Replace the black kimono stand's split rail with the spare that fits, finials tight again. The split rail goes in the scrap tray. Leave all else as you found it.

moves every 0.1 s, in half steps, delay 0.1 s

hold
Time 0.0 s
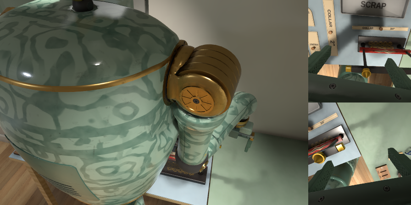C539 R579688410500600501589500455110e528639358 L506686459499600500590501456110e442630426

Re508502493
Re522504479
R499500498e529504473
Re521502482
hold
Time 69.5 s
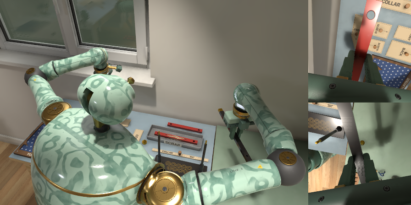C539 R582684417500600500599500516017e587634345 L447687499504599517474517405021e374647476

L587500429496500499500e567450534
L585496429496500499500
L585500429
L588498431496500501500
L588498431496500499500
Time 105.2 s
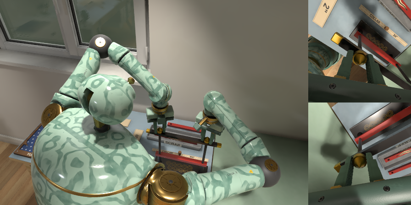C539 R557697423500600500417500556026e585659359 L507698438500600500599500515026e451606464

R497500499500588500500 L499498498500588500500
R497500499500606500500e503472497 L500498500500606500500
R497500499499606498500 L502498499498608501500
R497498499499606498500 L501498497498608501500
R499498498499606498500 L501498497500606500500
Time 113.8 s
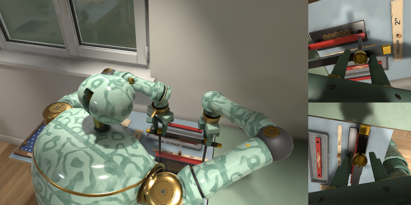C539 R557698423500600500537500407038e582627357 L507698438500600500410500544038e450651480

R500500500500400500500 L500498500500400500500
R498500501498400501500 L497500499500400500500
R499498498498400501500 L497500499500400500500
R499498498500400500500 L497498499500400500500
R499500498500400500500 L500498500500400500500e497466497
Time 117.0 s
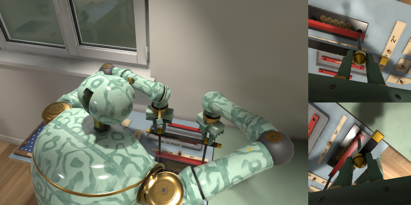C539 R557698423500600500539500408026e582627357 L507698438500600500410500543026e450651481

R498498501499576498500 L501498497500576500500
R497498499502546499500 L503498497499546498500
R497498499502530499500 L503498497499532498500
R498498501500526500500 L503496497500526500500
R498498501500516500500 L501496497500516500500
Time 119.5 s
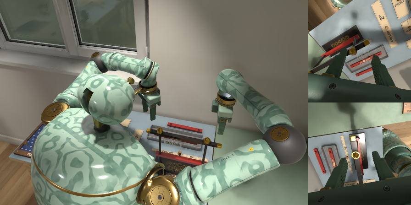C539 R565670416500600500481500402050e578612345 L496671436500600500449500586050e443633481

R499500498
hold
hold
hold
hold
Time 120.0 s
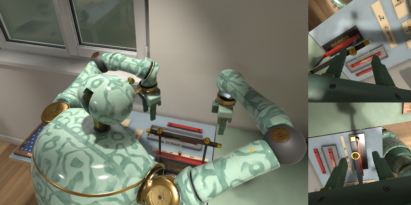C539 R565670416500600500481500402050e578612345 L496670436500600500449500586050e443633481

hold
hold
hold
hold
hold
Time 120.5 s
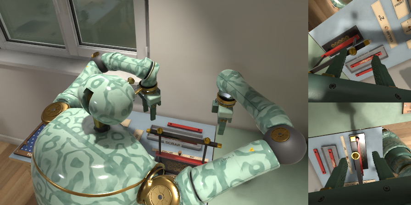C539 R565670416500600500481500402050e578612345 L496670436500600500449500586050e443633481

done
